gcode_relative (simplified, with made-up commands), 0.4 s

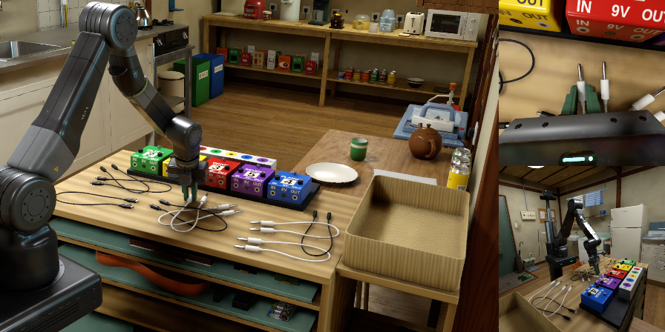R 619 5 16, 24 11 -97, 43 -90 0, 13. Base. Camera -536 -970 720, 77 52 -37, 57 -82 5

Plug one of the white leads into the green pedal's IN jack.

G91 G1 X0.2 Y0.4 Z6.5 A0.0 B0.0 C0.0 S0.0
